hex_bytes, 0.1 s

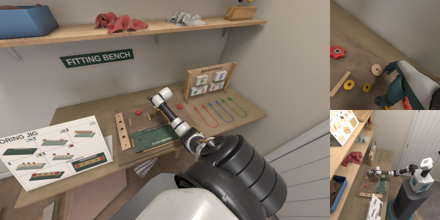R -37 618 631, 0 100 -1, -24 1 97, 75, tips 15 2 125, 24 92 126, 6 92 125, -10 40 66, -21 39 60. Base. Head -42 46. Camera 699, 0 72 69, 100 0 0

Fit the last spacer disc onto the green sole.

8368B083D8087F0782373800800800800800800800800800800800800800800800800800800800800
